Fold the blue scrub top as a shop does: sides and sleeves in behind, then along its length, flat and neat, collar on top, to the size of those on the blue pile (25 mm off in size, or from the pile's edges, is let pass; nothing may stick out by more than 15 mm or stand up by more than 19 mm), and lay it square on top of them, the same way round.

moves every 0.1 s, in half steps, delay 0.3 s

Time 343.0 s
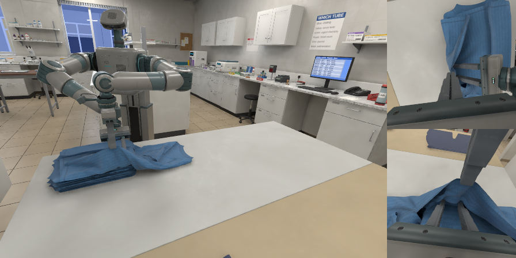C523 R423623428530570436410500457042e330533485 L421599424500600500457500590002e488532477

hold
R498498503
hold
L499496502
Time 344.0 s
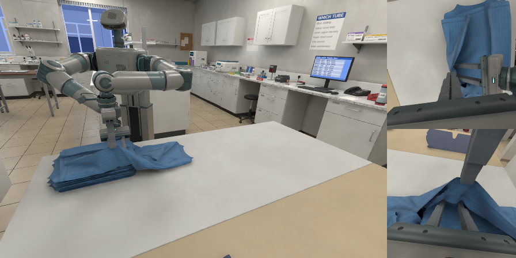C523 R423623428530570436410500457042e330532485 L421598423500600500457500590002e488532477

L502484497
L502484497
L501486496
hold
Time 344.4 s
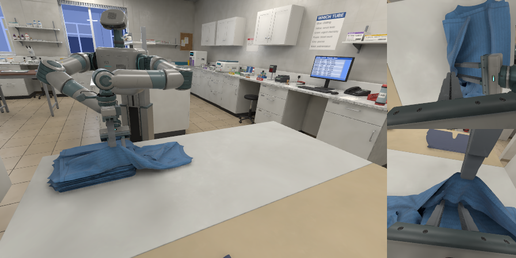C523 R423623429530570436410500457042e330532485 L422596423500600500457500591002e488531476

L497492501
hold
L498494503
hold
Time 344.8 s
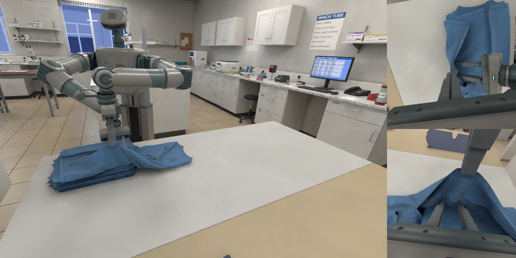C523 R423623429530570436410500457042e330532485 L422595422500600500457500590002e487530476

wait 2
L499496502
L499498502
R499498504 L498502503
R498496506 L498506506
R498494506 L498508506
R497492508 L498508506
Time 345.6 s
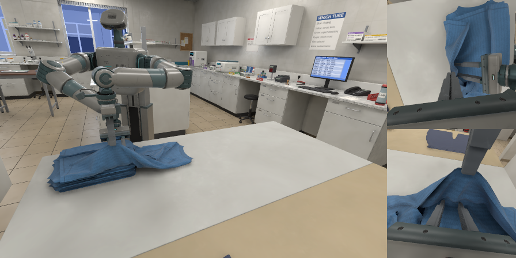C523 R423623428530570436410500457042e330532485 L422594422500600500457500590002e488530476

R494492508 L498508506500498500500
R493492510 L497508508
R491492513501502498500
R489490519 L497504508
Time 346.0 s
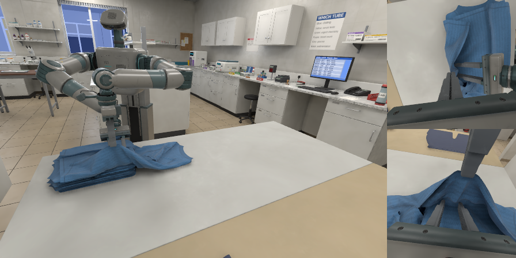C523 R423622429530571436410500457042e330532485 L422596422500600500457500590002e488531477

R486492527501502498500
R484492535501502498500 L497500508
R479494541 L498500506
R476492546501502498500 L497500508
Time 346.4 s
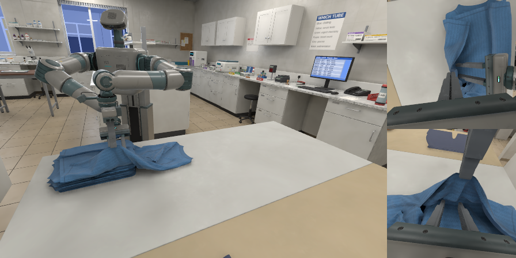C523 R422622431530571436409501458042e329531485 L422597423500600500457500590002e488532477

R473492550 L498500506
R472492551501504498500 L497500508
R472492551504506498500 L499500509498500499500
R471490550508510496500 L499500509
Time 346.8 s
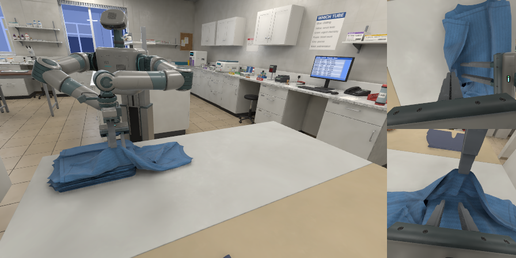C523 R419621438530571436409502459042e324530485 L422598424500600500457500590002e488532477

R471488550512512493500 L499500509497500498500
R468486554514514493500 L497500508497500498500
R467484555516516491500 L498500511495500497500
R466482557516518491500 L498500511
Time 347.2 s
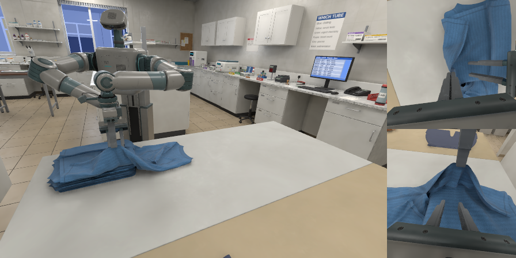C523 R415620446529572437408504462042e320530485 L422598425500600499457501590002e489532477

R467480560516518491500 L498500511495500497500
R466478561517518492500 L498500511
R464478560517518492500 L499500512494500498500
R465476558518518491500 L498500513494500498500
